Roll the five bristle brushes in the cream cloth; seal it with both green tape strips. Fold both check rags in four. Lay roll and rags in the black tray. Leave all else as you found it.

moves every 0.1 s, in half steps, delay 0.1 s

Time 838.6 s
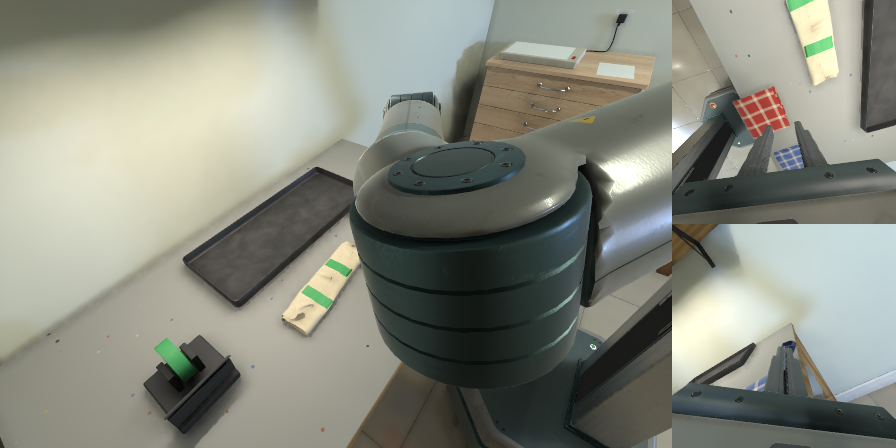C542 R596635455418506556548562563003e731614444 L536616372516597520432496573040e516530277

R488466477536498476500e482510497
R483462473534498476500
R479460467535498474500
R475460463535498474500
R473466458536496476500
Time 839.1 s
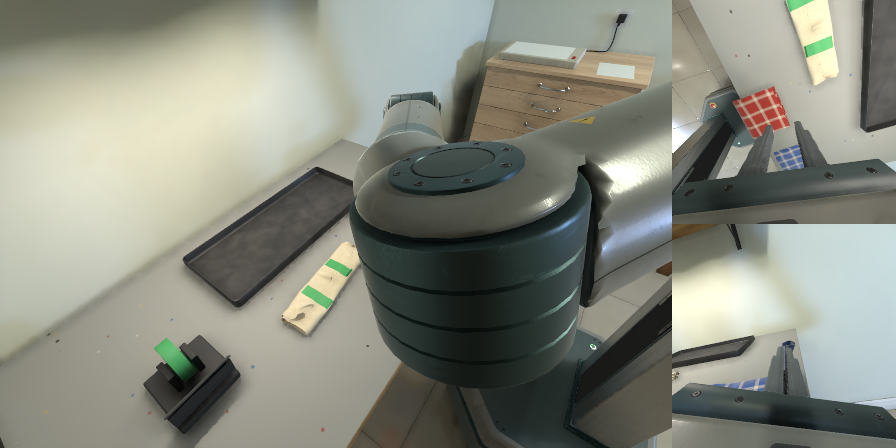C542 R593627450418506556555533577003e728616442 L536616373516597520432496573040e516530277

R470470454534496477500
R467478451531496479500
R465482450530498480500
R464490447528498480500
R464498447528498480500
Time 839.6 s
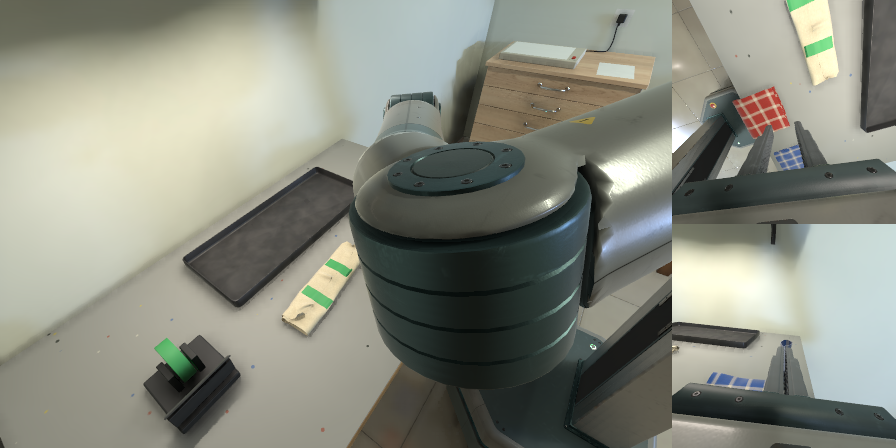C542 R586621440418506556557503582003e720621435 L536616372516597520432496573040e516530277

R465504446526498481500e451518466
R466510448526498481500
R468518449525498482500
R469524452525498482500
R470530452522496483500
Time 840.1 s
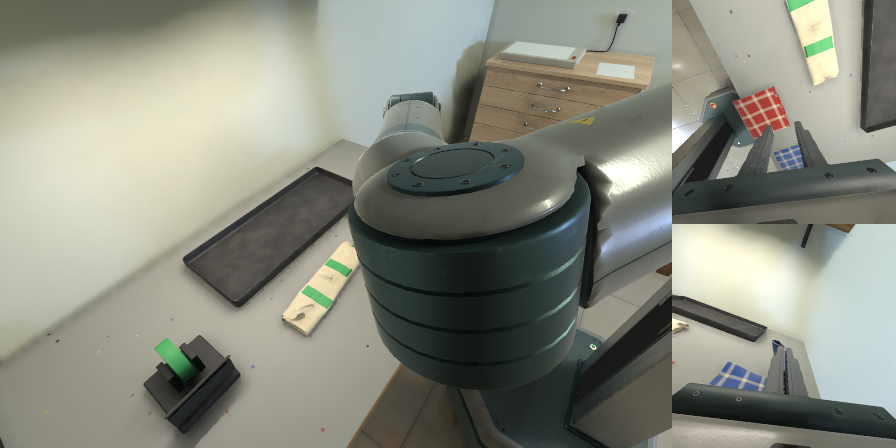C542 R578623429418506557554478581003e710625427 L536616372516597520432496573040e516530277

R471534457522498483500
R472538460520498485500
R474540460520498485500
R475540461519498486500
R478538465517498486500
